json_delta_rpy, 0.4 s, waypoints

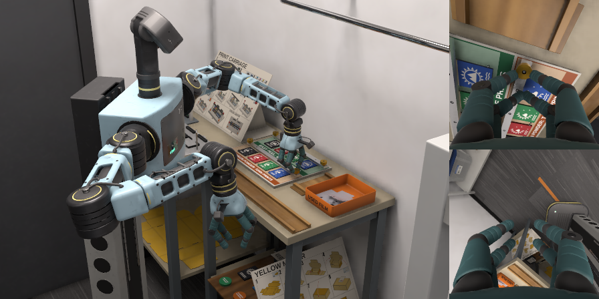R 362 -297 192, 18 0 -98, -98 0 -18, 30, tips 19 -23 131, 19 23 131, -19 23 131, -19 -23 131. L 402 413 29, 0 1 -100, -49 -87 0, 15, tips 19 15 129, 19 -16 131, -19 -6 127, -19 4 126. Base. Camera 635 -1457 1018, -22 87 -44, 97 24 -2

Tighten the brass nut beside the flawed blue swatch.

{"right": {"position": {"x": 2.1, "y": -1.4, "z": -1.1}, "rotation": {"roll": 0.2, "pitch": 0.1, "yaw": 0.0}, "grip": 0.28, "thumb": {"thumb_x": 0.0, "thumb_y": 0.1, "thumb_z": 0.0}, "index": {"index_x": 0.0, "index_y": 0.7, "index_z": 0.5}, "middle": {"middle_x": 0.0, "middle_y": 0.0, "middle_z": -0.1}, "ring": {"ring_x": 0.0, "ring_y": -0.6, "ring_z": -0.7}}, "left": {"position": {"x": 4.7, "y": -1.6, "z": 0.0}, "rotation": {"roll": -0.3, "pitch": -0.1, "yaw": -4.7}, "grip": 0.01, "thumb": {"thumb_x": -0.9, "thumb_y": -26.0, "thumb_z": -13.0}, "index": {"index_x": 1.0, "index_y": 40.9, "index_z": -29.9}, "middle": {"middle_x": 0.0, "middle_y": 28.7, "middle_z": -21.9}, "ring": {"ring_x": 0.0, "ring_y": -28.3, "ring_z": -21.8}}, "base": {"forward": 0.4, "left": -0.3, "turn_left": -0.1}}
